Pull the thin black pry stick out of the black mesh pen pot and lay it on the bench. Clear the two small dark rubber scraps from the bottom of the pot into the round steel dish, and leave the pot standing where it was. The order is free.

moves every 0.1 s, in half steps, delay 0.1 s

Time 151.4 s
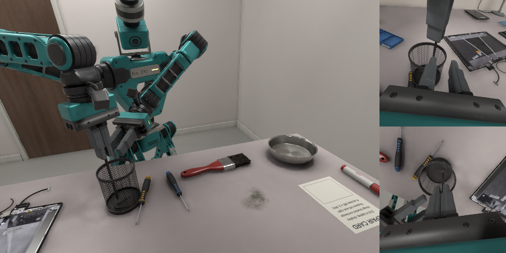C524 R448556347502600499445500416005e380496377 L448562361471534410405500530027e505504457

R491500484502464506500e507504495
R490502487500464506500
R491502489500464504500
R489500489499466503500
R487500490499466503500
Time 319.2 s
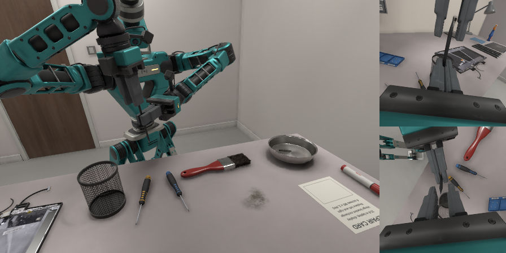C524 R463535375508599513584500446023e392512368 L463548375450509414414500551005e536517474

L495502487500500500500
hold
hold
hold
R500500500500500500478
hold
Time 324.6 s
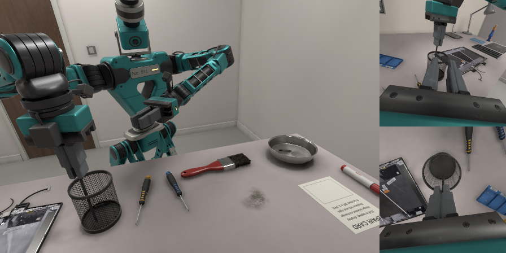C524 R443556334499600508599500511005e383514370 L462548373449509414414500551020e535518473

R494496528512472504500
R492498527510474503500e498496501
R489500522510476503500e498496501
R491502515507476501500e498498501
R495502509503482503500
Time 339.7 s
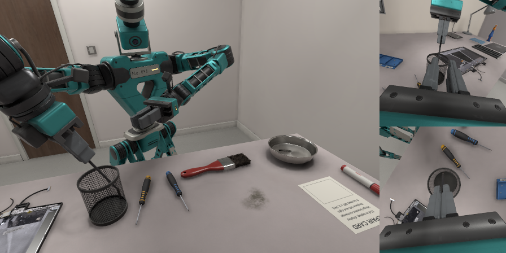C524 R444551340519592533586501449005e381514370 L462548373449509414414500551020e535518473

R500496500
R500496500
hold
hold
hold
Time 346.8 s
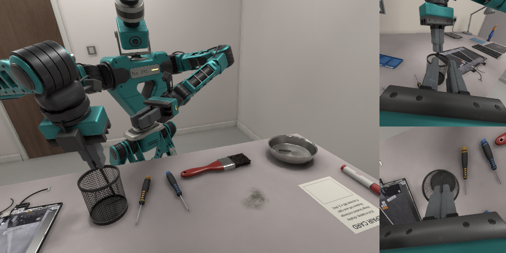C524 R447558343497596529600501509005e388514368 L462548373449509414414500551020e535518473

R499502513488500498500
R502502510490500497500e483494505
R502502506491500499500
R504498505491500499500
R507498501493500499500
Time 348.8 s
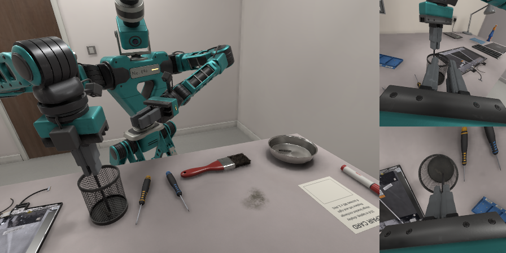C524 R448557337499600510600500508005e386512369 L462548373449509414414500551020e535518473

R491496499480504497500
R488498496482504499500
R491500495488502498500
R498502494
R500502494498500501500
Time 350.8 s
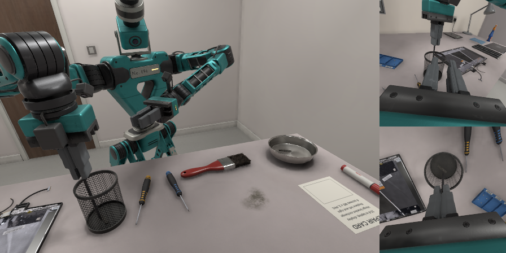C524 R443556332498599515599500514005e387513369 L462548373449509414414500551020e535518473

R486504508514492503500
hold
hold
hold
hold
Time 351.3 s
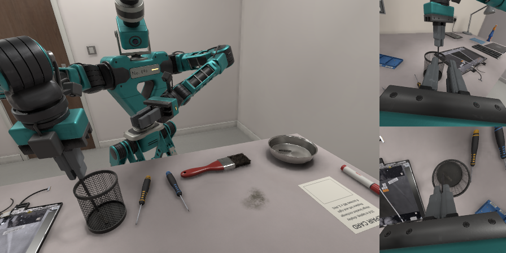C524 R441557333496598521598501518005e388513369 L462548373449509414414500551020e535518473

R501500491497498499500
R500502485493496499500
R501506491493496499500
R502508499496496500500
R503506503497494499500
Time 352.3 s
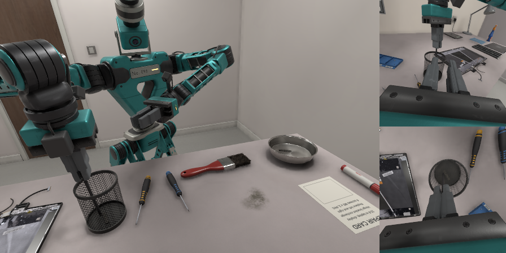C524 R444558334494599516595501531005e388512369 L462548373449509414414500551020e535518473

hold
R503498501
R500492496497500499500
R501488491495500498500
R509492485495500498500
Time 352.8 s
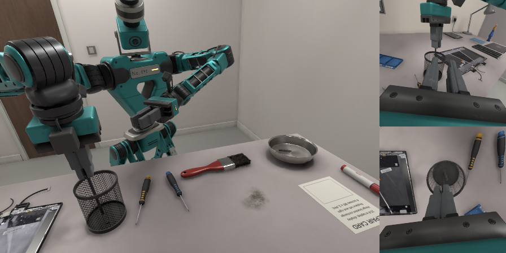C524 R445557333495599514594500534005e389512369 L462548373449509414414500551020e535518473

R517496478494500496500
R520502479493500499500
R514504486495500498500
R509504494497500499500
hold
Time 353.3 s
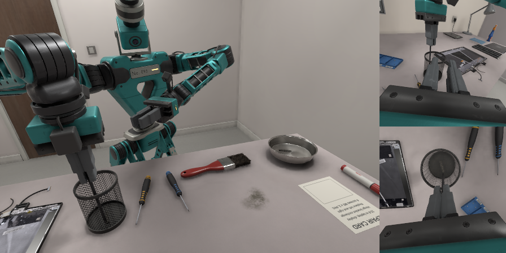C524 R449557329497600509594500534005e393511368 L462548373449509414414500551020e535518473

hold
hold
R500504500500496500500
R503506501500492500500
R503504501503494501500
R502502499505496502500
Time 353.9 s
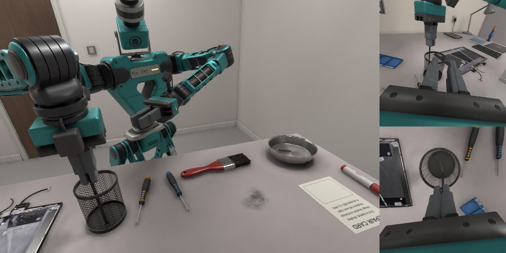C524 R449558329496600509593500537005e393512368 L462548373449509414414500551020e535518473

R501502497510500504500
R501502497513500506500
R503502497516500507500
R503504497516500508500
R503506497516500508500
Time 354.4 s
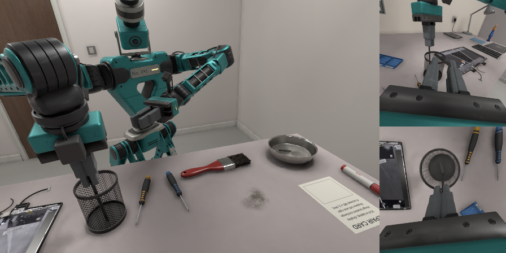C524 R450558329491597521593500538005e403512367 L462548373449509414414500551020e535518473

R501506497514500507500
R500502500
R499500503
R496500501500500500500
hold
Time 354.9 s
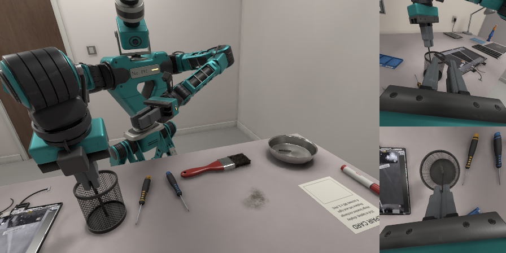C524 R450559329487595528592501538005e408513367 L462548373449509414414500551020e535518473

R500500500
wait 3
R500500500500498500500
R501500502
R500500504
R498498505
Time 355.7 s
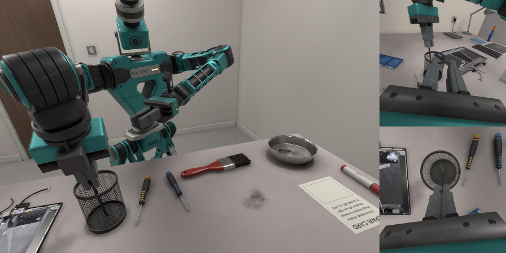C524 R450559329487595528592501539005e407513367 L462548373449509414414500551020e535518473

hold
R499496503503500501500
R499490503505500502500
R499488503
R498486505503502503500
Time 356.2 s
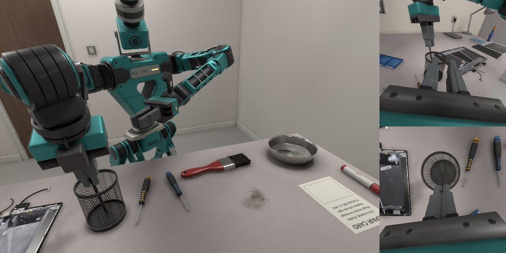C524 R449558330486594530592501539005e408513367 L462548373449509414414500551020e535518473

R497484508505502502500
R493480516508500503500e498484505
R488476524509500505500e490470508
R490482523506500504500e487476505
R493492514505500502500e489490504
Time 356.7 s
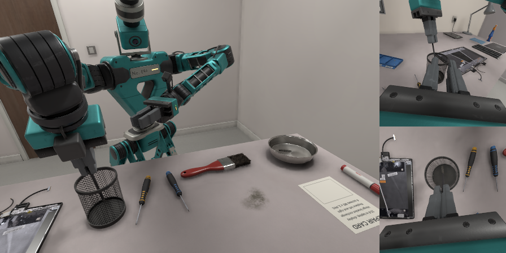C524 R447552334483592535592502538005e407508368 L462548373449509414414500551020e535518473

R495498509e494492502
R497498508
R498498505
hold
hold
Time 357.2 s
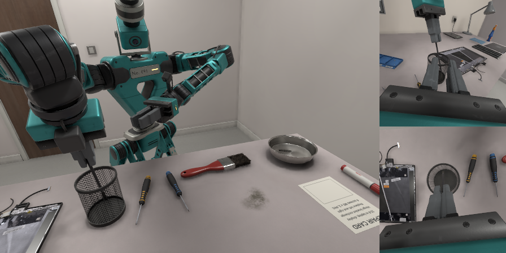C524 R446552336483591537592502538005e405507369 L462548373449509414414500551020e535518473

R498498505
R496498510497498499500
R496498510
R496498510
R496500510
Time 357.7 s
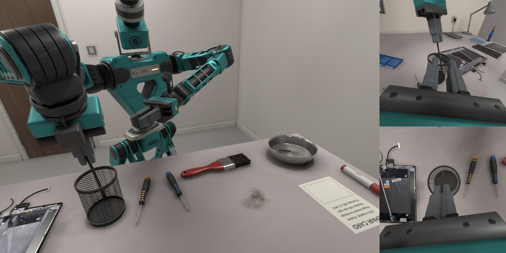C524 R445551338483592536592502539005e402506369 L462548373449509414414500551020e535518473

R496500510
hold
hold
hold
R501500502500498500500
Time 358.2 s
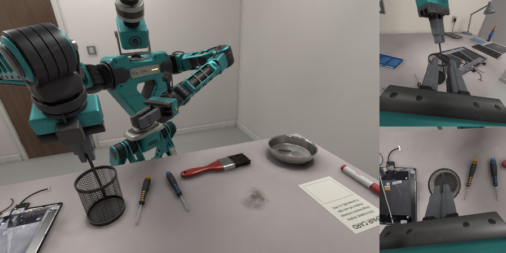C524 R445551340483592536592502539005e400506369 L462548373449509414414500551020e535518473

R499500503
hold
hold
R501500502
hold
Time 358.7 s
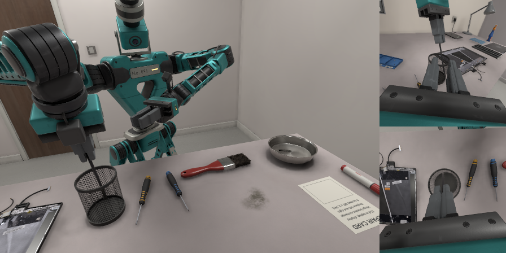C524 R445551340483592536592502540005e399506369 L462548373449509414414500551020e535518473

R498498501
R498498501
R500498500
R502496499
R504498494
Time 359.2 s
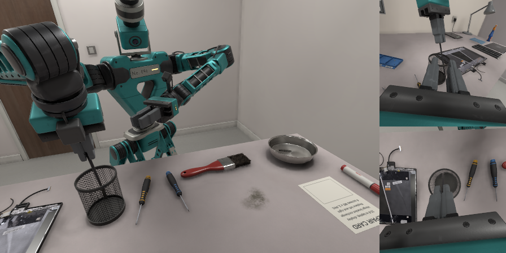C524 R445550340483592536592502540005e399506369 L462548373449509414414500551020e535518473

R504500490
R504508490
R502512495
R501508497
hold
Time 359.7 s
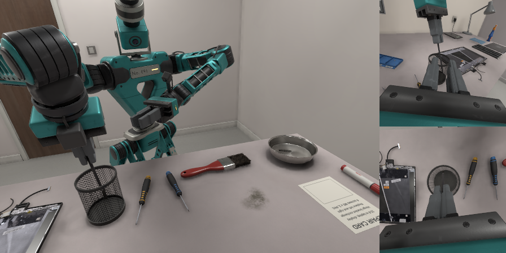C524 R446552338483592536592502540005e402507369 L462548373449509414414500551020e535518473

hold
hold
R498500505499504498500
R497498508497508499500
R495498509497506499500
R495498509
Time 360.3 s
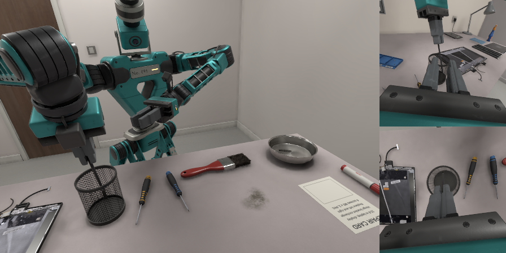C524 R445552339485592535593502536005e399506369 L462548373449509414414500551020e535518473

R496498506
R499496503
hold
R501496502
hold
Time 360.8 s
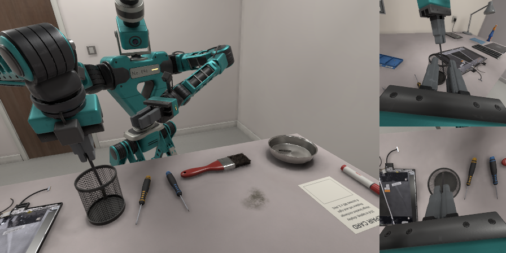C524 R445551340485592535593502536005e397506369 L462548373449509414414500551020e535518473

R498498501
hold
R500500500
R503500497
R504500494
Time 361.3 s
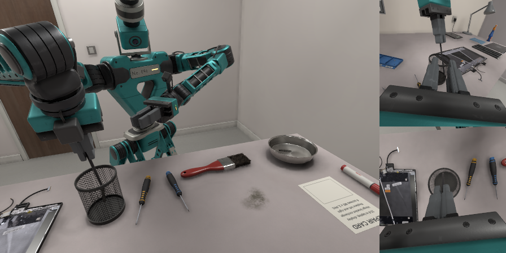C524 R444551340485592535593501536005e398506369 L462548373449509414414500551020e535518473

R504500490497500499500
R504498488
R504498490496500500500
R505498491495500498500
R504498494
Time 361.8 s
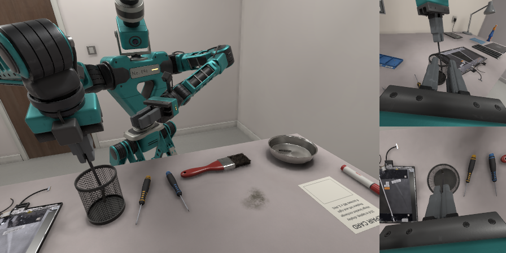C524 R446550338485593533593502536005e400506369 L462548373449509414414500551020e535518473

hold
hold
hold
R499482503500510500500
R499462503498520501500
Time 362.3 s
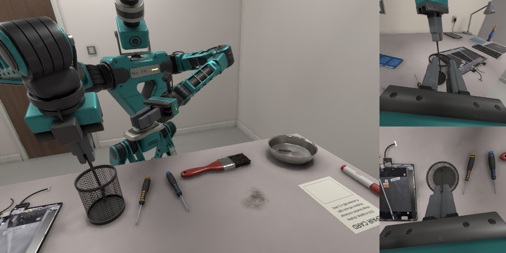C524 R446549337487594533594501533005e399505369 L462548373449509414414500551020e535518473

R494450502496528500500e487474510
R493448503496532500500e481474512
R488448507497536499500
R484450509497536499500
R479450513496536500500
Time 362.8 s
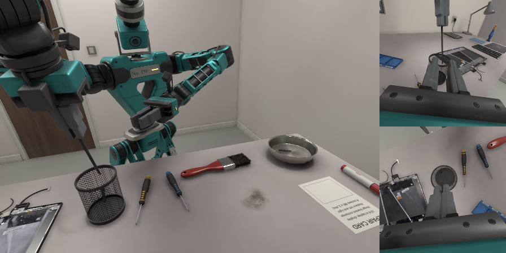C524 R443533339499595531600501499005e394500372 L462548373449509414414500551020e535519473

R479450517492536501500
R493466525490536502500e459482516
R512486534490534502500
R526498543489534504500
R533504549489536504500
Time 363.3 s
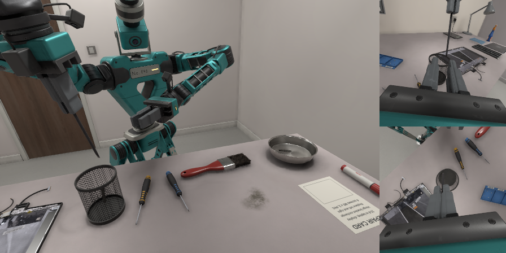C524 R444527347505598521595502469005e384496375 L462548373449509414414500551020e535519473

R541510559488536503500
R548514567490532502500
R554518575494524502500
R555522577496514501500e517480504
R546520566e519480505
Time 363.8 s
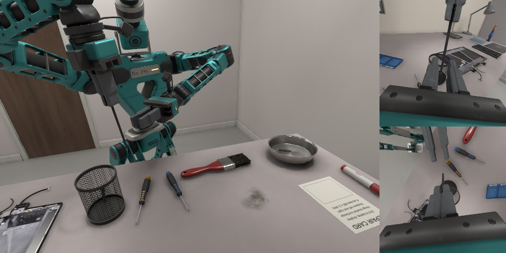C524 R457532366506599511584501446005e384494376 L462548373449509414414500551020e535518473

R534516551
R523512536
R516508524
R508504514
hold
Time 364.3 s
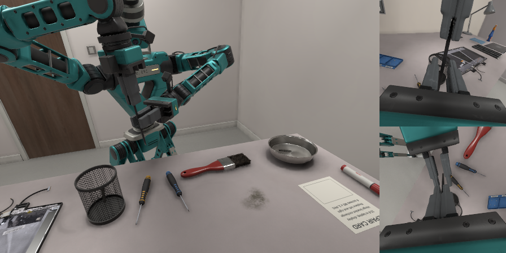C524 R463535375506599511584501446005e387492377 L462548373449509414414500551020e535518473

hold
R499500498 L500500500500500500495
hold
L500500500500500500495
L500500500500500500495
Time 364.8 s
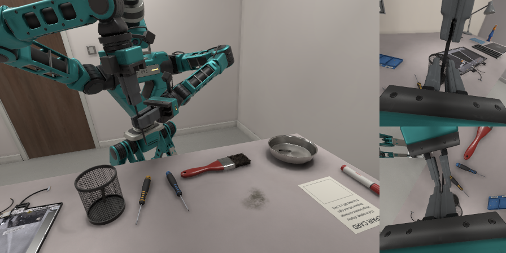C524 R463535375507599511584501446005e387492377 L462548373449509414414500551012e535518473

L500500500500500500497
L500500500500500500497
hold
L500500500500500500497
hold
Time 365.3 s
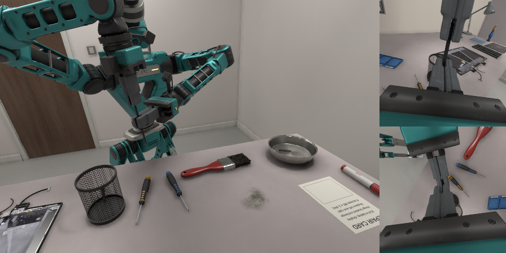C524 R463535375507599511584500446005e387492377 L462548373449509414414500551005e535518473

hold
L500500500500500500505
hold
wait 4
R500500500500502500510
R500500500500502500509
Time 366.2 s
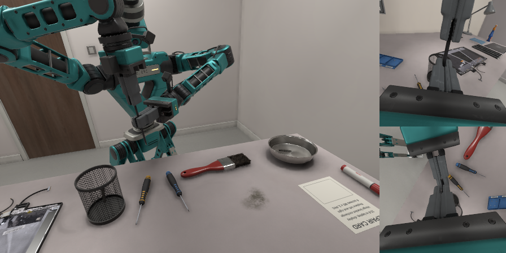C524 R463535375507599511584500445005e387492377 L462548373449509414414500551005e535519473

R500500500500500500500
hold
hold
hold
R494502491500502500500
R486506476500504500500
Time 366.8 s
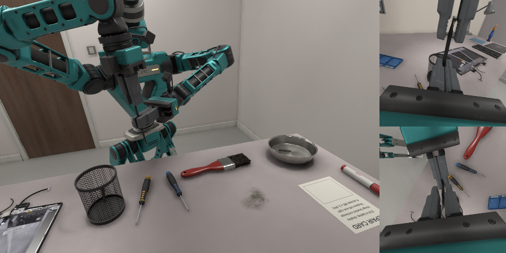C524 R463535374507599511583500445014e387492377 L462548373449509414414500551005e535518473

R479508465501512502500
R479510463500524504500
R480510467500532506500
R483510468500534506500e493498503
R484510470499534507500
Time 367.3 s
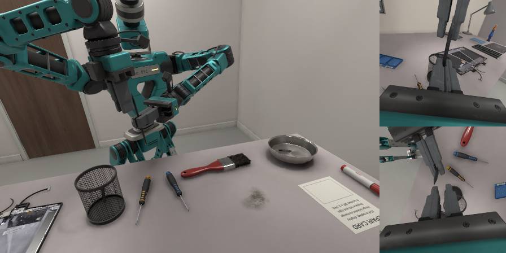C524 R458537366505599511571504430014e384494376 L462548373449509414414500551005e535518473

R485510474499536507500
R485512474500536506500
R488512475500536506500
R488512477500536506500e500512494
R489512478500536506500e499516492
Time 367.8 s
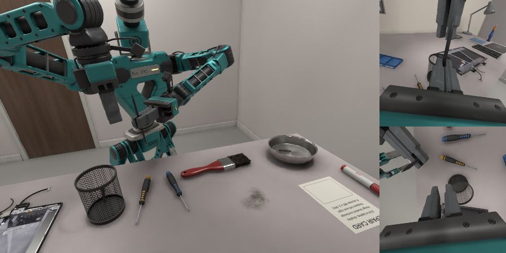C524 R454540358502600509542507410014e383496376 L462548373449509414414500551005e535518473

R488514477500536506500e500508496
R489514478499536507500
R490512480499536507500
R490512480500536506500
R491514482500534506500
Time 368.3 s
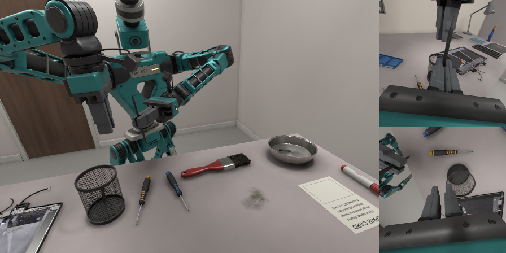C524 R451544352499600509508509401014e383497375 L462548373449509414414500551005e535518473

R491514482500534506500e502512495
R491514482500536506500e501516493
R490514485500536506500e501506497
R491514484500536506500e502502499
R494514485499536507500
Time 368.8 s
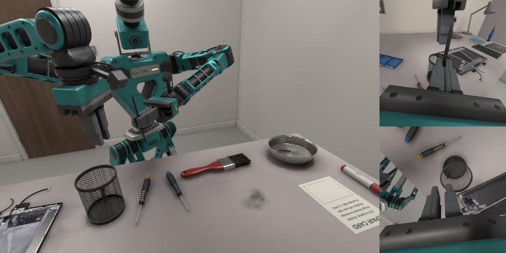C524 R448548348496599510473509404014e384499374 L462548373449509414414500551005e535518473

R492518486499536507500
R492516486500536506500e500516494
R493516488500536506500
R494518490500534506500
R494518490500534506500 L500500500
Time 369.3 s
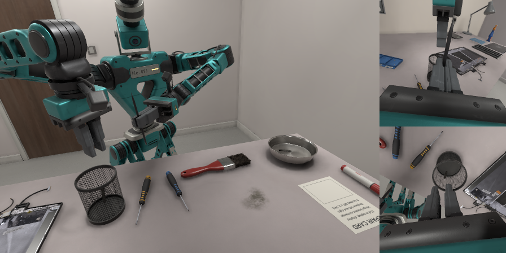C524 R446552344494599512441506419014e385502372 L462548373449509414414500551005e535518473

R494518491500536506500
R495520493500536506500
R495522493500536504500
R494528496500534504500e496520495
R494534500500532506500e496522495
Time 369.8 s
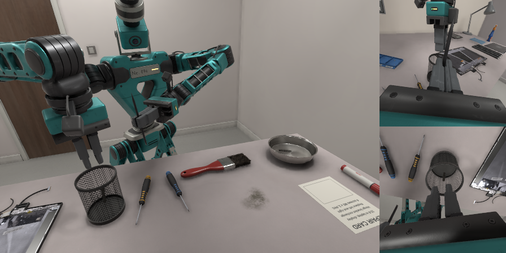C524 R444558342493599515417502444014e385505371 L462548373449509414414500551005e535518473

R496546506500524504500
R496564510
R494568511500502500500e489534494
R495554509e491530495
R497532503
